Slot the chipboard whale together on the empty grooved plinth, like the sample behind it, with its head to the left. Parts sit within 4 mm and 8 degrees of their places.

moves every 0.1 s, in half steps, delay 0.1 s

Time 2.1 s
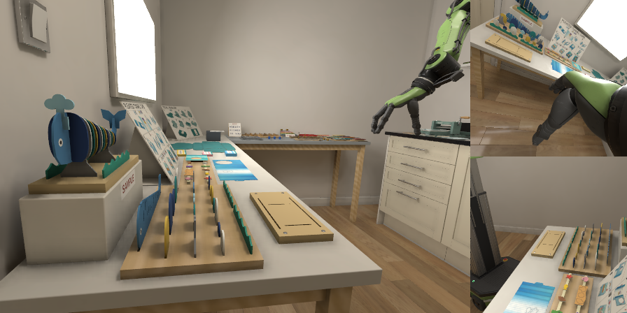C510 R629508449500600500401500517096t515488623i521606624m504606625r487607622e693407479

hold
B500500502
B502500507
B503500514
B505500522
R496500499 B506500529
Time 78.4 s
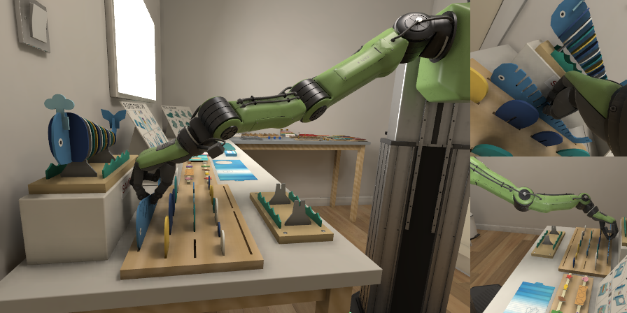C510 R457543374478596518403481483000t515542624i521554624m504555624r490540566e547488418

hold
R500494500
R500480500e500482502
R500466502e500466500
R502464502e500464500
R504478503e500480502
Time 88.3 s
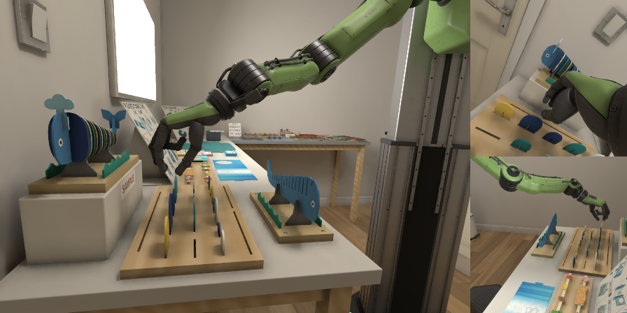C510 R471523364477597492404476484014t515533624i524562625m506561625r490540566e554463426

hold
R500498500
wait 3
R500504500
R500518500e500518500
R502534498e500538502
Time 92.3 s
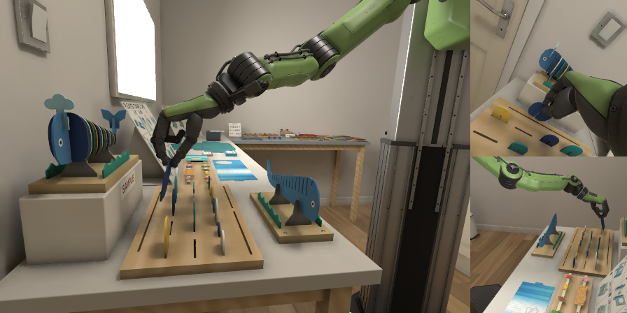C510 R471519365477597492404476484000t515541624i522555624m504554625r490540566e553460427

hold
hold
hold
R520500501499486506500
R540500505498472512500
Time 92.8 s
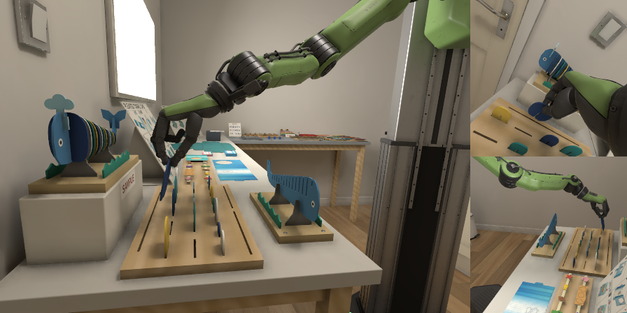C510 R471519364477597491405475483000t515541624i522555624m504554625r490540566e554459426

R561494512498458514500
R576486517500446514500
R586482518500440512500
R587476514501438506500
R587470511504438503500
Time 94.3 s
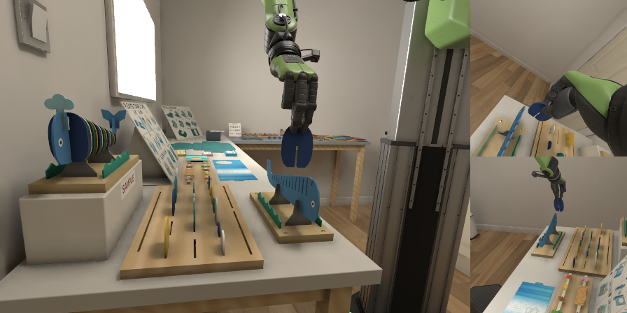C510 R531501365501600491513491401000t515541624i522555624m504554625r490540566e533403443

R526502504509482497500
R512502504504490499500
R506500503
R502498500500498500500
R502498500
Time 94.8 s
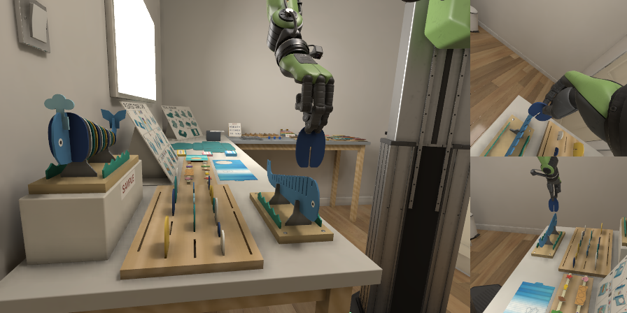C510 R536502366503600497525496403000t515541624i522555624m504554625r490540566e533398436

hold
hold
hold
R500504500
R500516500e500516500
R500534500e500532500
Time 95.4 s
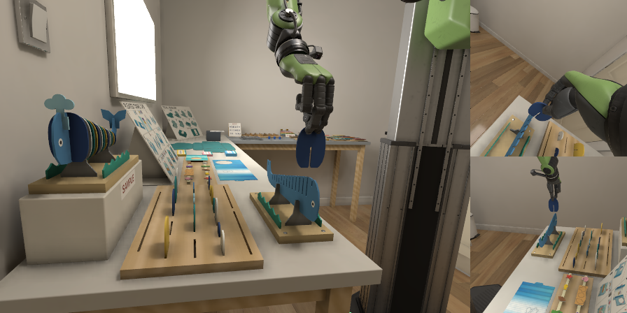C510 R536502366503600497525496403000t515541624i522555624m504554625r490540566e533399436

R500548500e500544500
R500554498e500546500
R500554498e500546500
R500546498e500544500
R501534496e500536498
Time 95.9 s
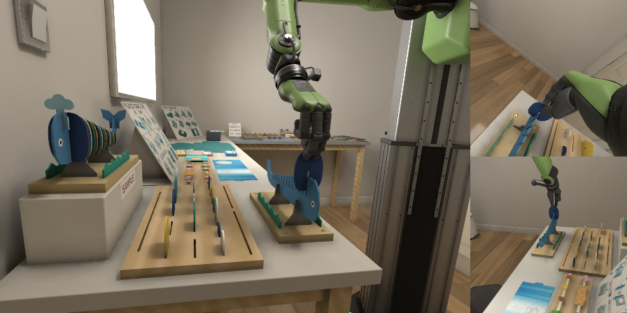C510 R536515367502600497525497403000t515541624i522555624m504554625r490540566e533410436

R499516496
hold
hold
hold
hold
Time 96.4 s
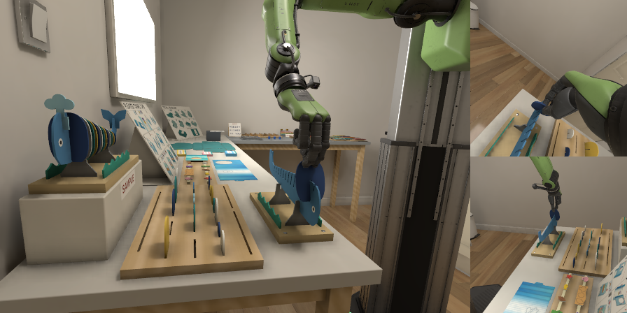C510 R536518366503600497525496403000t515540625i522555624m504553624r490540566e533415436

hold
R500498500
R502488500e500486500
R502470502e500470498
R502456502e500456498
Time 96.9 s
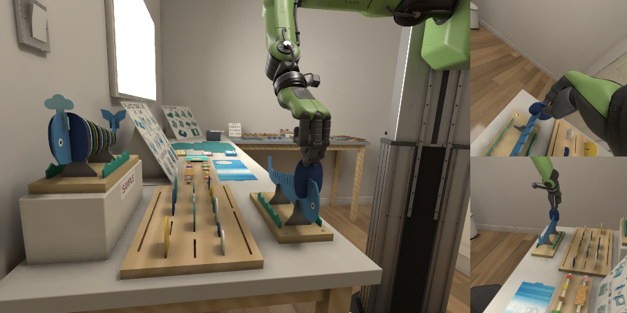C510 R536516366503600497525496403000t515540624i522555624m504553625r490540566e533414436

R500448502e500452498
R500448500e500452498
R500454500e500456500
R502468502e500466500
R502488502
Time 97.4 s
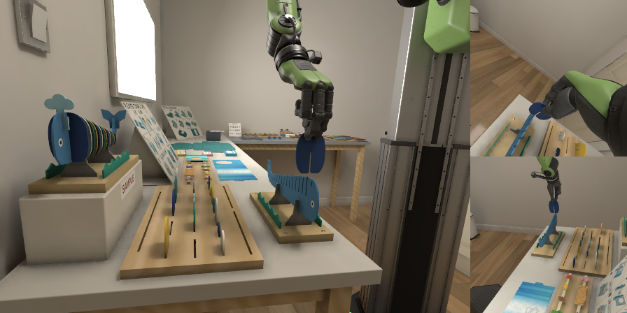C510 R536504366503600497525496403000t515540624i522555624m504553625r490540566e533401436

hold
hold
hold
hold
hold
hold
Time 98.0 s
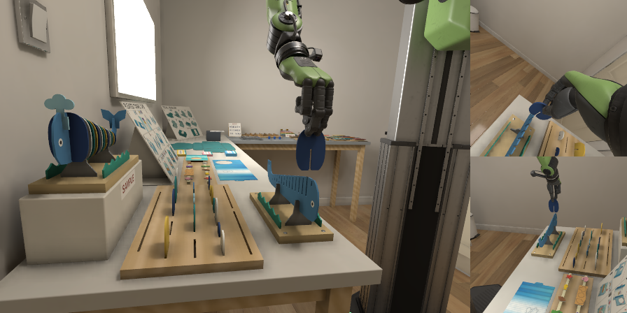C510 R536503366503600497525496403000t515540624i522555624m504553625r490540566e533400436

hold
R500500498506500501500
R501500496510500502500
R501500494510502502500
R501502496508502501500
R500500498
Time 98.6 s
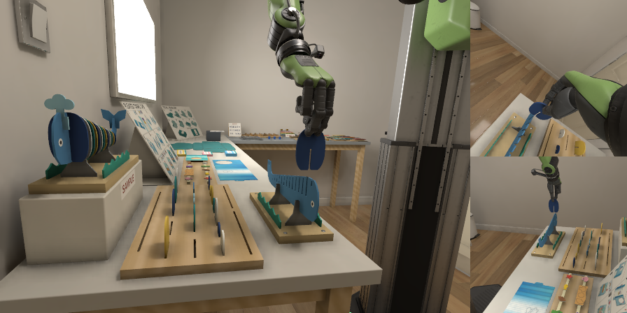C510 R536503366502600502525502403000t515540624i522555624m504553625r490540566e533397431

R500500500502500500500
hold
hold
hold
hold
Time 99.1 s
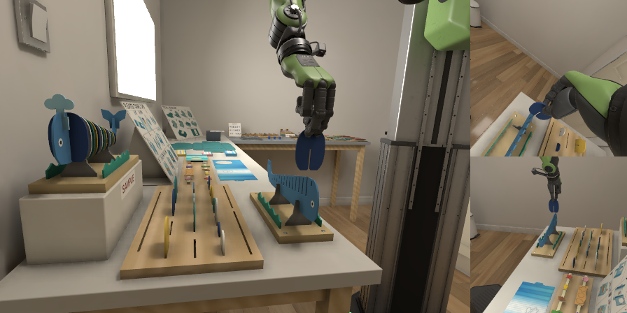C510 R536503366502600505524504403000t515540624i522555624m504553625r490540566e533396429

R500502502
hold
hold
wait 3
R502504500
R502518500e500518500
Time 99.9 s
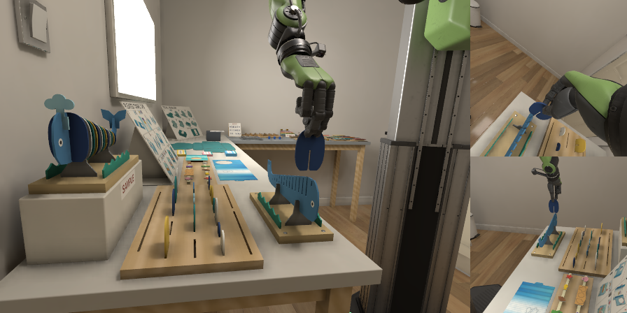C510 R536503366502600505524504403000t515540624i522555624m504553625r490540566e533396429

R500534500e500534500
R500548498e500542498
R500552498e500544498
R500550498e500544498
R500540498e500544500
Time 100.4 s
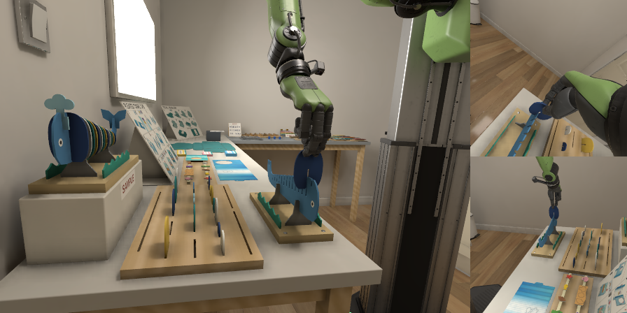C510 R536513366501600505524504403000t515540624i522555624m504553625r490540566e533405429

R500524498e500528500
hold
Rt499505498i500497499
Rt499504498m500497499
R500502502
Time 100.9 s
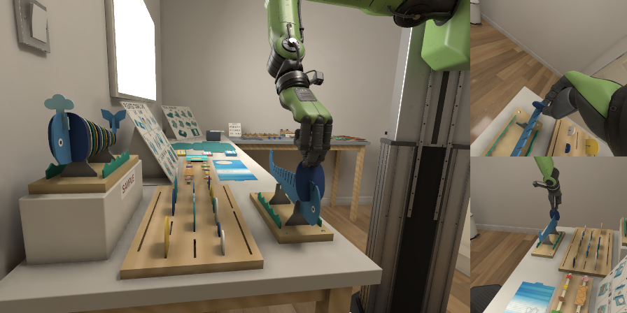C510 R536518366502600504524504403000t515539625i522554624m504553624r490540566e533411429

Rt499507497
Rt500511496
Rt500513495
hold
hold
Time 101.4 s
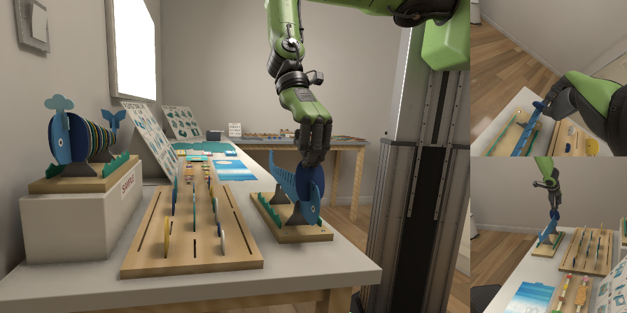C510 R536518366502600504524504403000t515539624i522554624m504553624r490540566e533411429

hold
hold
hold
hold
hold
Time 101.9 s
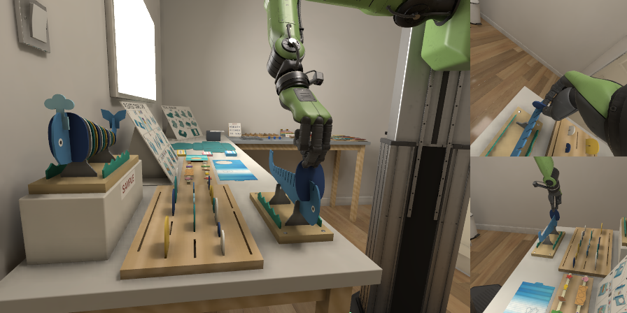C510 R536518366502600504524504403000t515540624i522554624m504553624r490540566e533411429

R500498500
R500486500e500484498
R500468500e500468500
R500452502e500458500
R502446502e500454500
